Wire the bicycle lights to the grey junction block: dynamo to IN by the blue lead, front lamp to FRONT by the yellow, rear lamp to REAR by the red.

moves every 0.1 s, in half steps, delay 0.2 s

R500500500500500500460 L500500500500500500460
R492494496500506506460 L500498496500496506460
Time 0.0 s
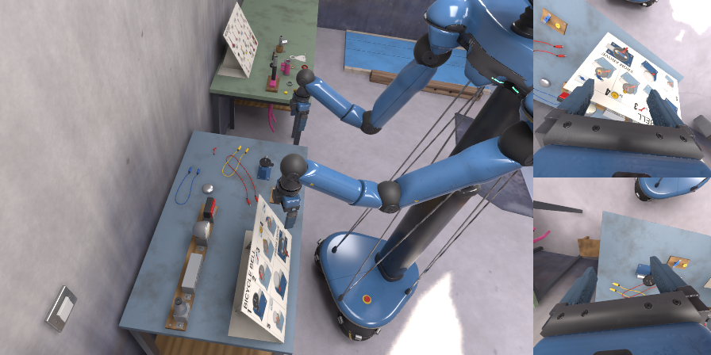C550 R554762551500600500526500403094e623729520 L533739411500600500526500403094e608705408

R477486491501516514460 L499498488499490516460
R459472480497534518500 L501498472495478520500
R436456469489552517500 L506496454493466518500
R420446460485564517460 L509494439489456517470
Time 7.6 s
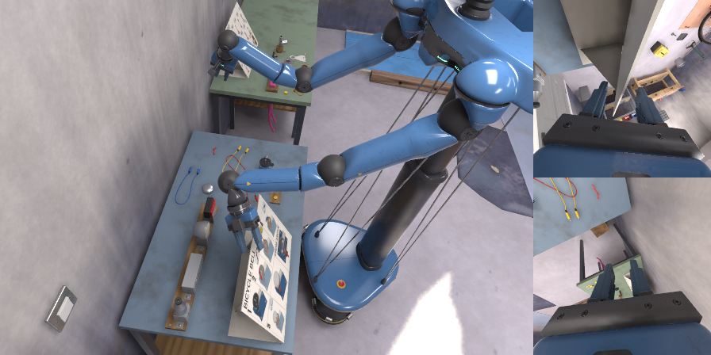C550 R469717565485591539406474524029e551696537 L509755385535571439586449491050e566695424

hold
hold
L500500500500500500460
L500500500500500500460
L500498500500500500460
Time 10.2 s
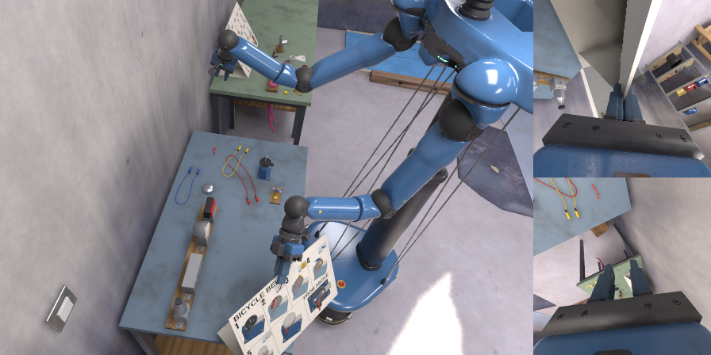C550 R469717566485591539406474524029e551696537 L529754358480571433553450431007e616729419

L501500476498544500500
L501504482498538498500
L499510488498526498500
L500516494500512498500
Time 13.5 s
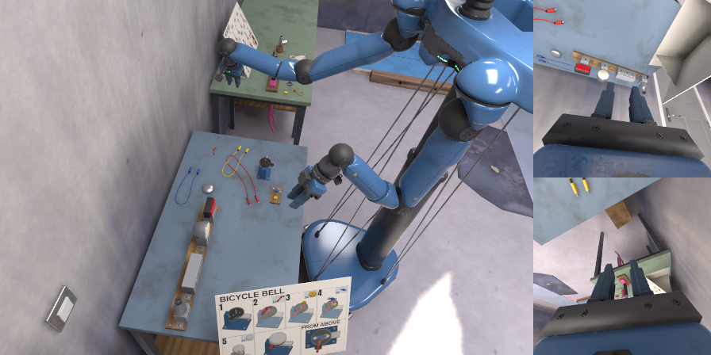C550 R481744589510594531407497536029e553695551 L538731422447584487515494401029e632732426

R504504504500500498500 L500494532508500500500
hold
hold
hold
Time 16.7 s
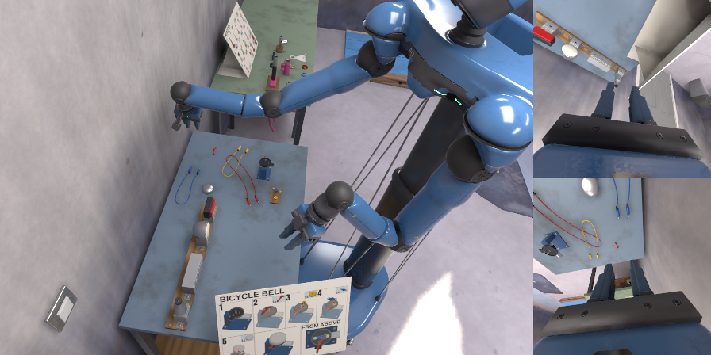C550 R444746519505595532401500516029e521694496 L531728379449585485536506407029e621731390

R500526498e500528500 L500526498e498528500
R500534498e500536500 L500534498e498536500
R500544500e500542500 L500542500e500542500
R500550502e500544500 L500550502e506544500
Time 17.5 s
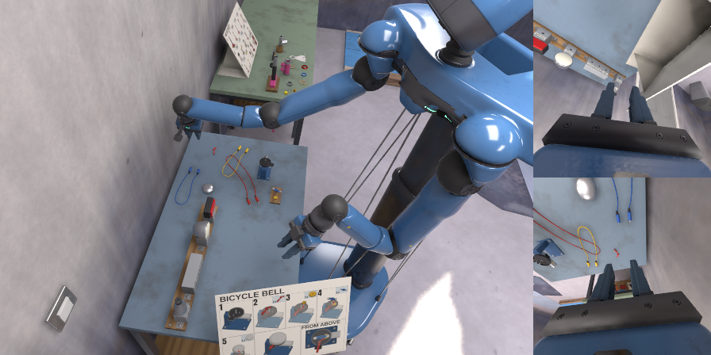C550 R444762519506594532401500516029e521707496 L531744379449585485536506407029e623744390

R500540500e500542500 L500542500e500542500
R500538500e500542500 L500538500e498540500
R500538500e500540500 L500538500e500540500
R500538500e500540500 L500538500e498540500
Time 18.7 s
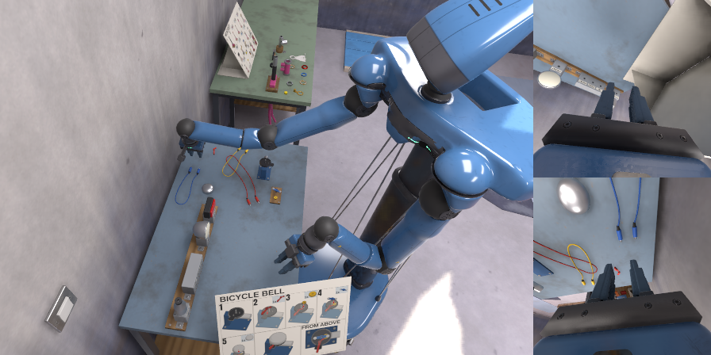C550 R444789518505594532401500516029e521734496 L531771379449585486536506407029e623772390

R500540500e500542500 L502538500e498542500
R500540500e500542500 L500540500e498542500
R502536500e500542500 L500538500e496540500
R502530500e500540500 L500530500e492540500
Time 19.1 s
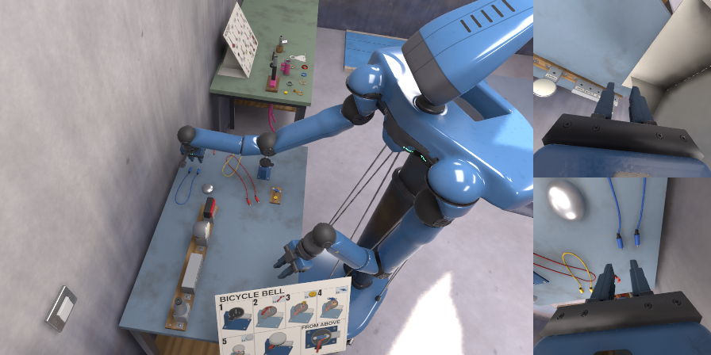C550 R444798518505594532401500516029e521743496 L531780379449585486536506407029e623781390

R500522500e500530500 L500520500e492530500
R500510500e500514500 L500510500e496516500
hold
hold
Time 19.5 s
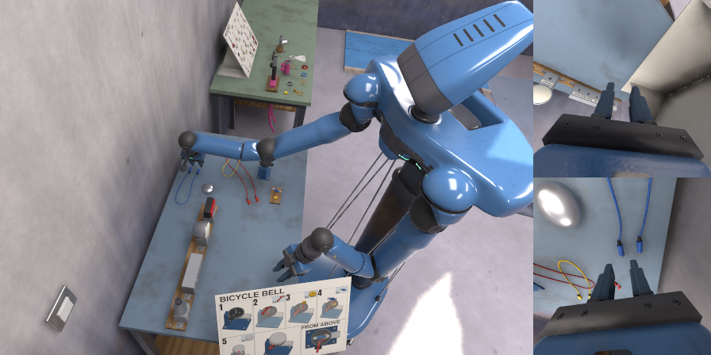C550 R444804518505594532401500516029e521752496 L531786379449585486536506407029e621789390

hold
hold
hold
R498502500 L502502500500500498500
R498502498 L502504502500500494500
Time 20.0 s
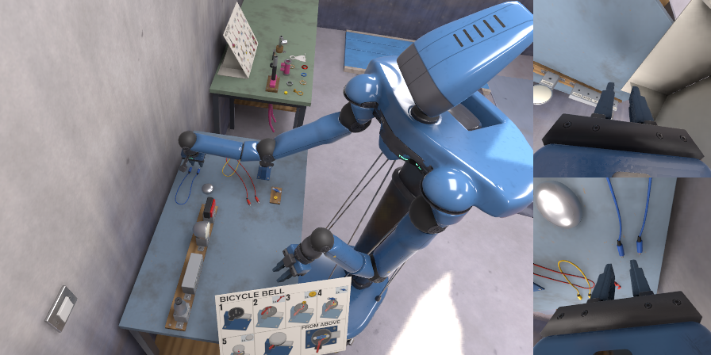C550 R444804518505594532401500516029e521752496 L531786379449585486536506407029e621789390

L502502502
hold
R500500500
hold
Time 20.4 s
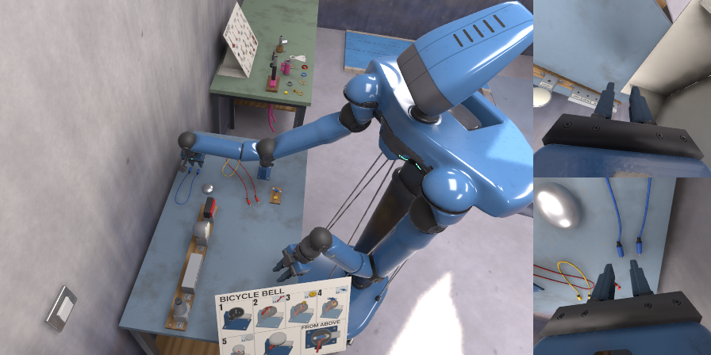C550 R444804518505594532401500516029e520751495 L532787379451586485536505407029e620789390

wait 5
R498500500 L498500500
hold
hold
hold
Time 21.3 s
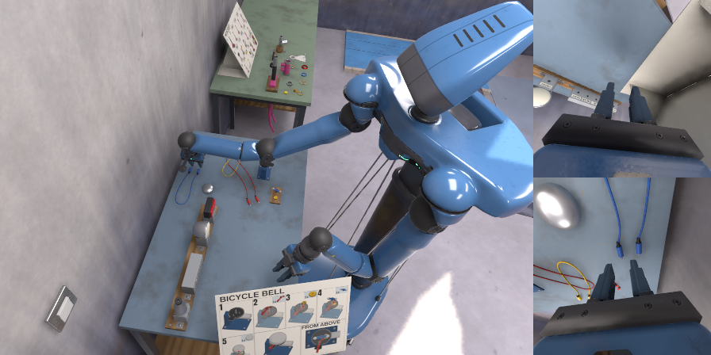C550 R443805518506594532401500516029e520751495 L531787379451586485536505407029e620789390

R500510498
R502524496
R502538494
R500546494
R500538496
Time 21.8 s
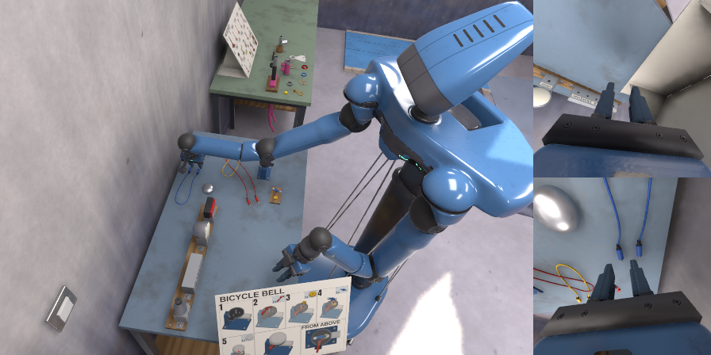C550 R443807518505594532401500516029e520751495 L531787379451586485536505407029e620789390

R500526498
R500518500498502502500
R500514500
R502508502500500500500
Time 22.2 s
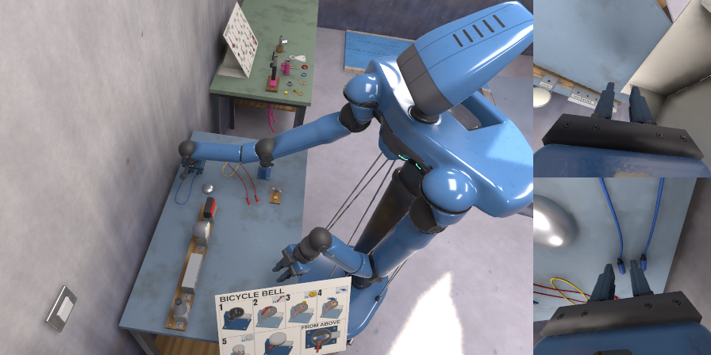C550 R443816517506595532401500516029e519750495 L531787379451586485536505407029e620789390

hold
hold
R500502500 L500500500
R500500500500500500471
L500500500
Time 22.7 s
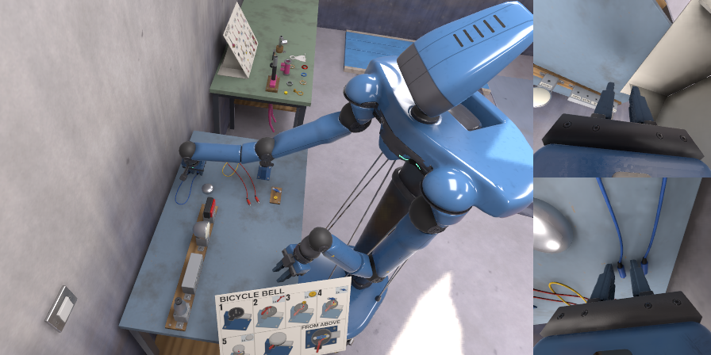C550 R443817517505595532401500517029e519750495 L531787379451586485536505407029e620789390

hold
hold
hold
hold
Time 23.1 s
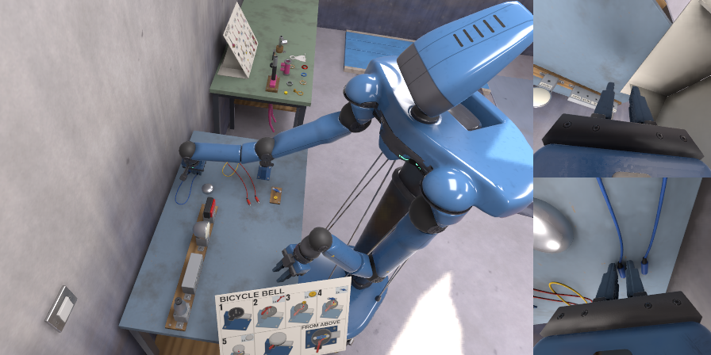C550 R443817517505595532401500517011e519750495 L531787379451586485536505407029e620789390

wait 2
R500484500
R500462500
R502430502504494500500
R502402502508486500500
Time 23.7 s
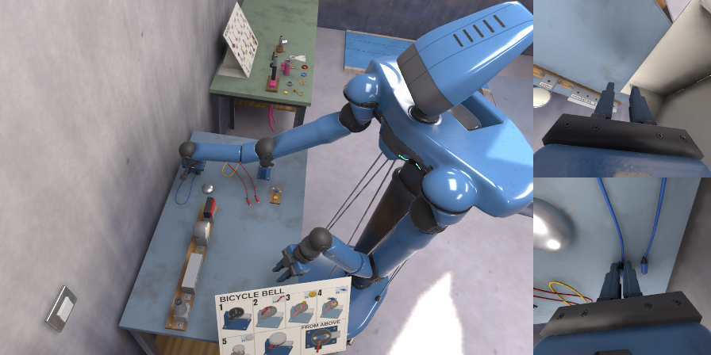C550 R443816517505595532401500517010e520750495 L531787379451586485536505407029e620789390

R504384502516472499500
R504374504524458499500
R502370504530450500500
R500370506532446504500
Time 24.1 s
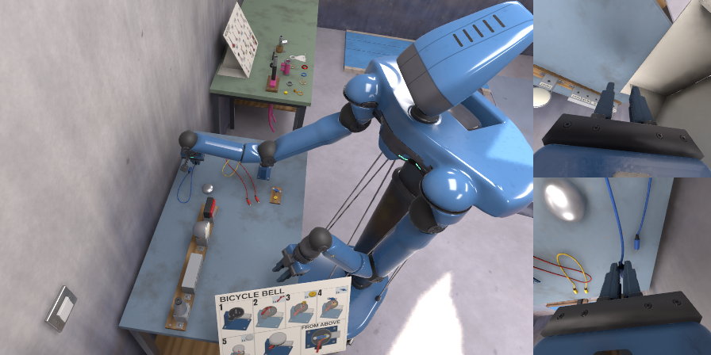C550 R444796517500592538400499505010e522754493 L531787379451586485536505407029e620789390

R500370504532442506500
R500368502531442510500
R498368500529444514500
R496368498527444517500
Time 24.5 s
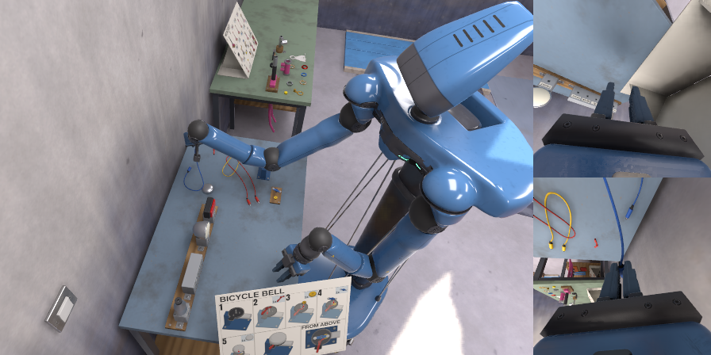C550 R444764518474580555409499459010e527760489 L531787379451586485536505407029e620789390

R496368496525442519500
R498366496523442523500
R498366494521444527500
R497366490517444527500
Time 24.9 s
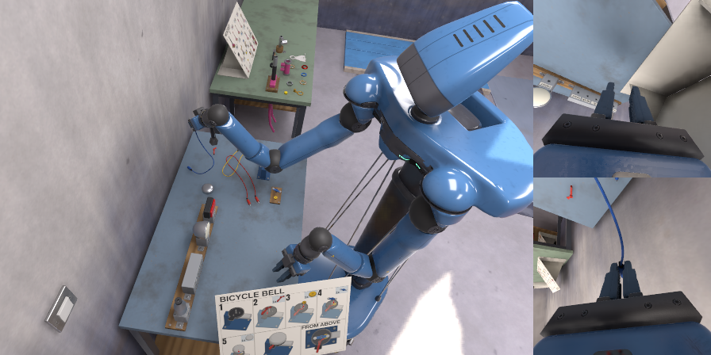C550 R443739518445566552431499428010e527760489 L531787379451586485536505407029e620789390

R501366486511444527500
R505368482507448526500
R509382474505460520500
R512400467503470516500
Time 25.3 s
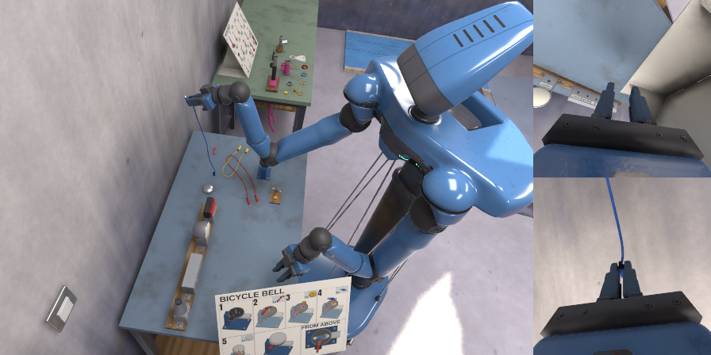C550 R443709515416546529467500405010e523755496 L531787379451586485536505407029e620789390

R514420459503478514500
R518436453503482512500
R521440445501482514500
R527440436501480516500
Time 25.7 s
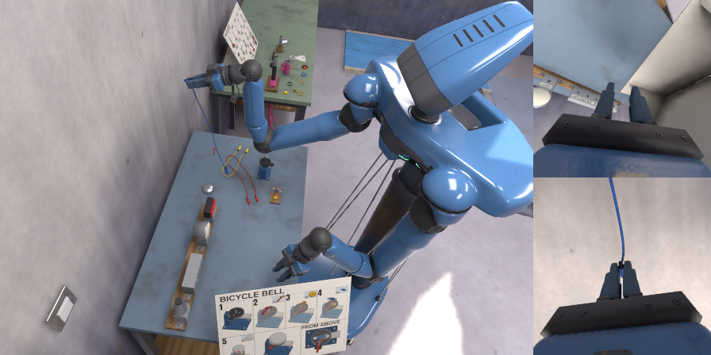C550 R446686508406533508492501400010e517745502 L531787379451586485536505407029e620789390

R532436424503478514500
R537430412503474514500
R543436402503470514500
R546444393503466514500
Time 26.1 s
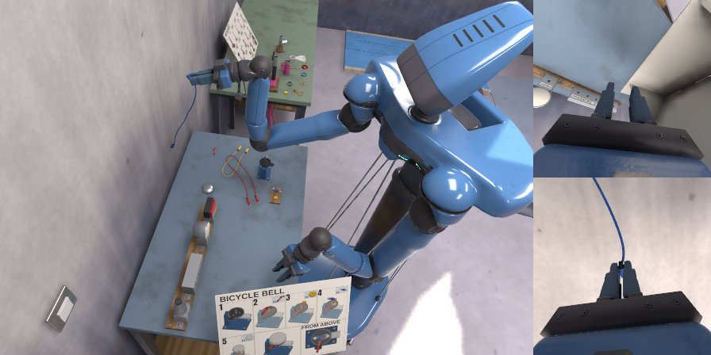C550 R452673494403523494507502400010e513739497 L531787379451586485536505407029e620789390

R550454387503464514500
R552462383505464512500
R554472379505464510500
R558482377502462508500
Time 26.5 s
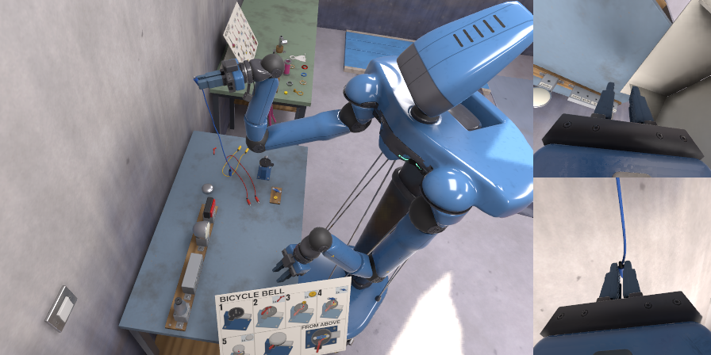C550 R462660471405513470531507405010e510732488 L531787379451586485536505407029e620789390

R560498377502460506500
R558516379504462502500
R556534385506464496500
R552548393506466492500
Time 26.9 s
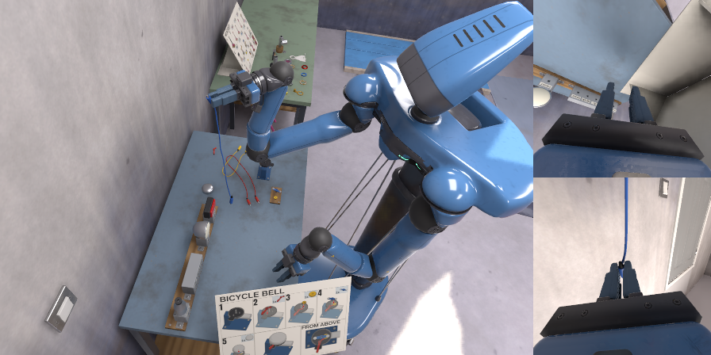C550 R474656444417509445555512418010e511730473 L531787379451586485536505407029e620789390

R547562405505470490500
R543570414507472490500 L498500500502498500500
R542578422507474488500 L492500504504490502500
R538586430507474488500 L482502509508478504500
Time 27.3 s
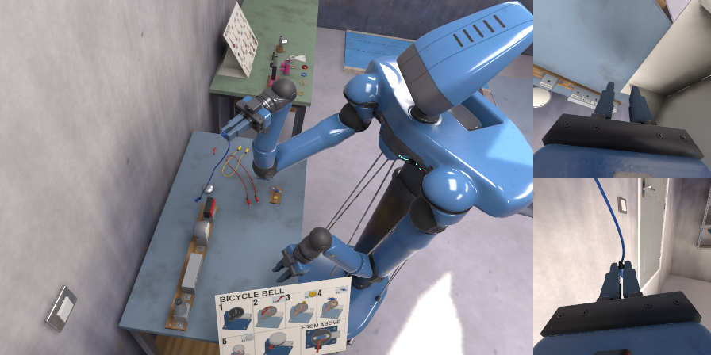C550 R486667420434515427575511435010e518737460 L531787379451586485536505407029e620789390

R532594454507478488500 L465504516514460501500
R523598481509484487500 L451506523522446501500
R514596505509488487500 L441508527526438503500
R509594522509490487500 L439508529528432505500
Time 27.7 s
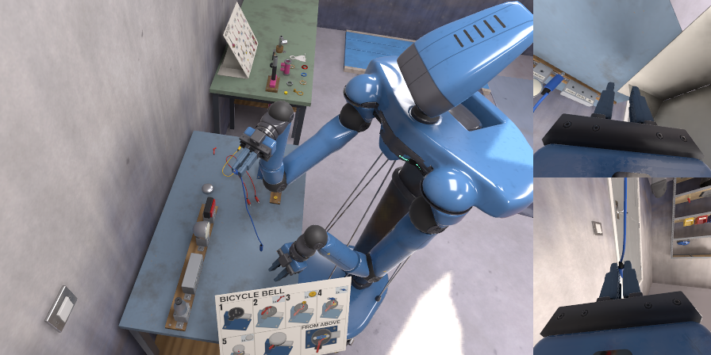C550 R494686405450525417586507450010e528751457 L527788381453587483552511415029e616789391

R506592530507492488500 L440508531528432507500
R504588536507494490500 L439508529528434507500
R501582550508496494500 L437508529526434509500
R495576564506496496500 L440510535521436509500
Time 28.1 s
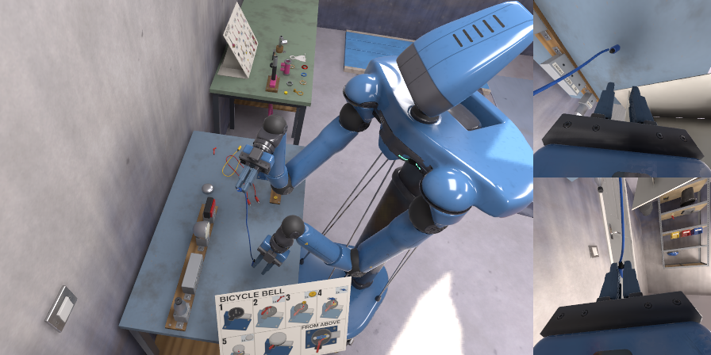C550 R496707408459534415590502457010e537764465 L514790387460589479585527454029e601785394

R490570579506498496500 L449522553514444503500
R489564589506500498500 L458534572508456494500
R489562591506500498500 L473546588501474480500
R489564589506500498500 L487550591497490472500
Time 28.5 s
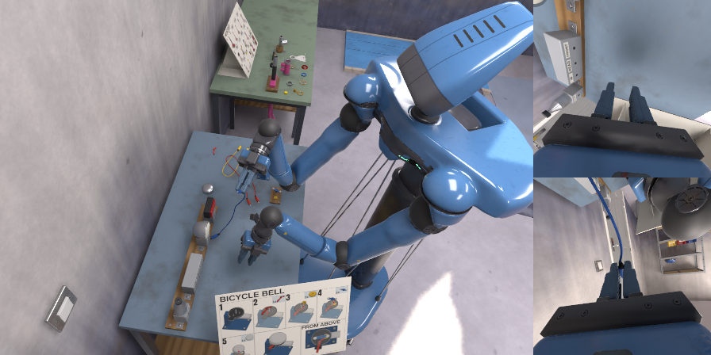C550 R496724422463540416592500460010e546775479 L501793396467591476594534503029e589779398

R489564587506500498500 L496540572497498476500
R490566585506500498500 L498524544499500486500
R490568581506500498500 L501512520500502494500
R490568579506500498500
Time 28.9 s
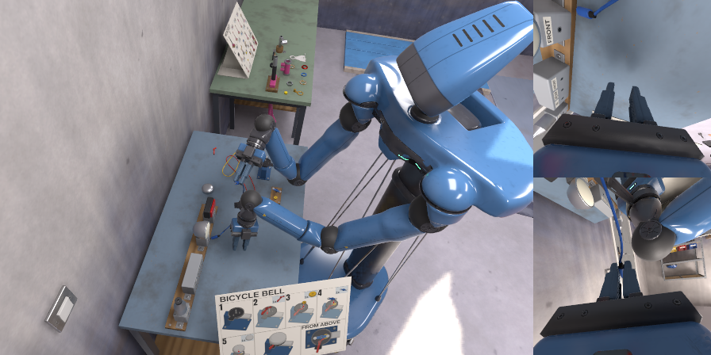C550 R493738442464544418592500460010e555781491 L496803414487595471597518514029e578770408

R490570579
R490570575504500498500
R491562565
R493554554
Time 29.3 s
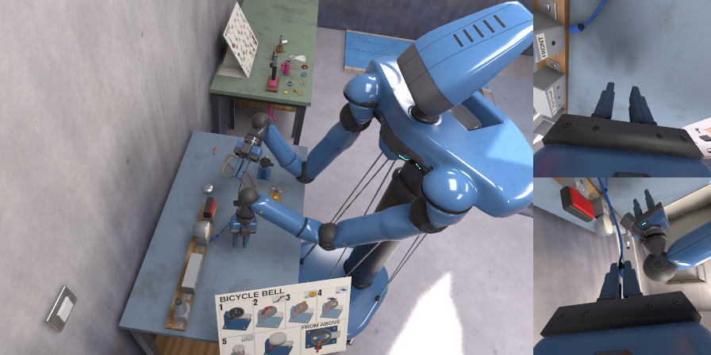C550 R491754460465547419592500460010e565785498 L497805416489595471598516514029e577769409

R494544542502502500500
R496536534
R498534530
R497532528
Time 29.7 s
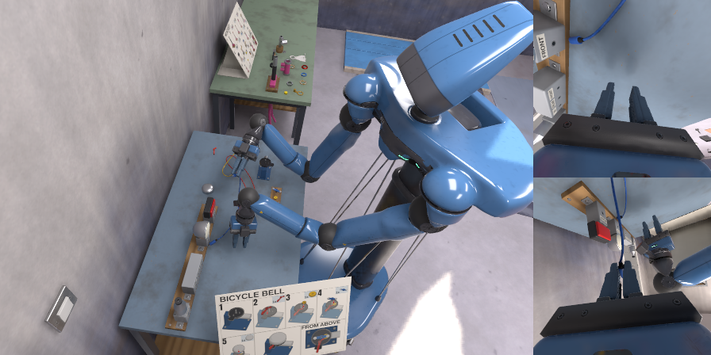C550 R489766472465548420592500460010e570786500 L496805416489595471598516514029e577769409

R495526522
R497516514
R500508508
hold
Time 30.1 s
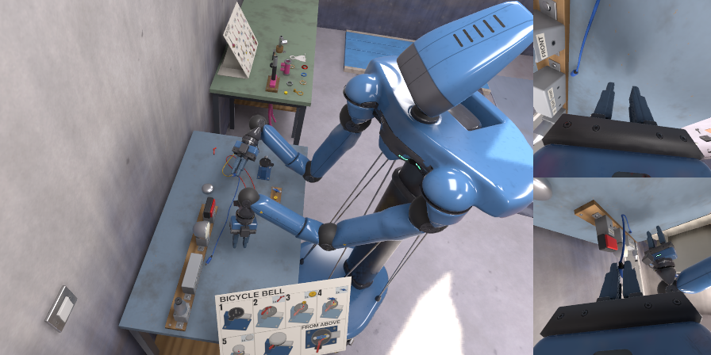C550 R488773479465548420592500460010e572787501 L497805416489595471598516514029e577769409

hold
hold
hold
hold
